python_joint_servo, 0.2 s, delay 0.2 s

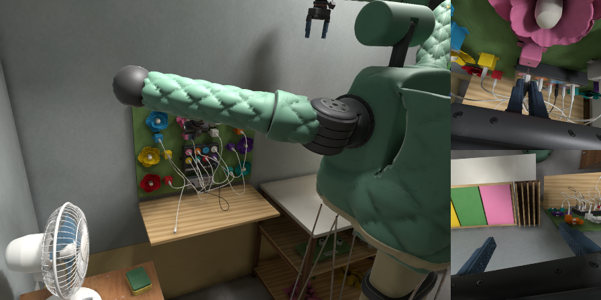R joints -19 135 40 101 -46 93 -144, 660 -337 883, 0 0 -100, 0 100 0, 110. L joints 104 51 -121 112 51 -48 -109, 842 246 380, 61 -10 -78, -17 -99 0, 10. Torso joints 900. Base. Camera -402 910 906, 76 -53 -38, -56 -83 5
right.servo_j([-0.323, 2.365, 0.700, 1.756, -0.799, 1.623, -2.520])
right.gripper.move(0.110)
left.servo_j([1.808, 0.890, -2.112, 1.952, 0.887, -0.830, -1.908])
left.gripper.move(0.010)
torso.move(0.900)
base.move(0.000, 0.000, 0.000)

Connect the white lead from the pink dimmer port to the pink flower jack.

left.servo_j([1.804, 0.880, -2.111, 1.930, 0.900, -0.816, -1.927])
left.gripper.move(0.000)
